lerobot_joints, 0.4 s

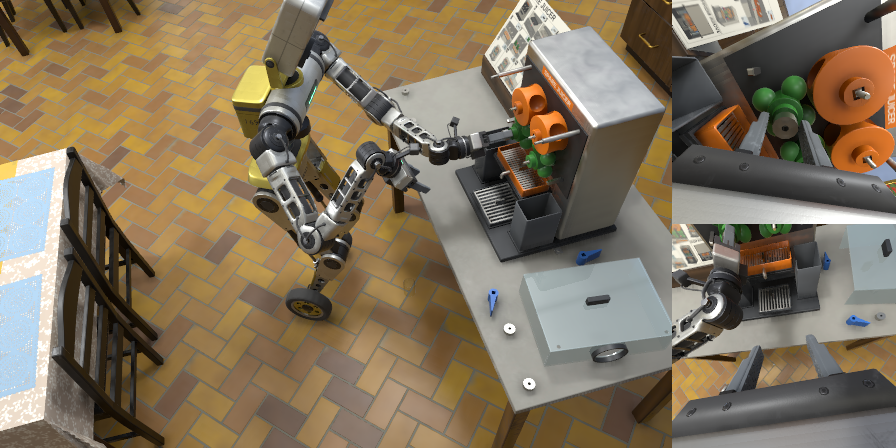R joints 47 42 -14 118 66 -100 9, 480 -214 337, 54 36 -76, 56 -83 0, 60. L joints 53 -16 -41 48 -62 -70 136, 691 46 283, 88 48 -1, 28 -50 82, 42. Torso joints 406. Base. Camera 669 -1230 1538, -25 55 -80, 96 26 -12
{"right_j1.pos": 46.6, "right_j2.pos": 41.6, "right_j3.pos": -14.1, "right_j4.pos": 118.4, "right_j5.pos": 65.6, "right_j6.pos": -100.4, "right_j7.pos": 8.9, "right_grip.pos": 55, "left_j1.pos": 53.3, "left_j2.pos": -15.6, "left_j3.pos": -41.2, "left_j4.pos": 47.9, "left_j5.pos": -62.3, "left_j6.pos": -69.9, "left_j7.pos": 136.4, "left_grip.pos": 38, "t1.pos": 406.4, "forward.pos": 0.0, "left.pos": 0.0, "turn_left.pos": 0.0}

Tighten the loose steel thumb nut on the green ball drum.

{"right_j1.pos": 46.6, "right_j2.pos": 41.6, "right_j3.pos": -14.1, "right_j4.pos": 118.3, "right_j5.pos": 65.6, "right_j6.pos": -100.4, "right_j7.pos": 8.9, "right_grip.pos": 55, "left_j1.pos": 52.7, "left_j2.pos": -16.3, "left_j3.pos": -39.2, "left_j4.pos": 47.8, "left_j5.pos": -64.8, "left_j6.pos": -68.9, "left_j7.pos": 156.5, "left_grip.pos": 4, "t1.pos": 406.4, "forward.pos": 0.0, "left.pos": 0.0, "turn_left.pos": 0.0}
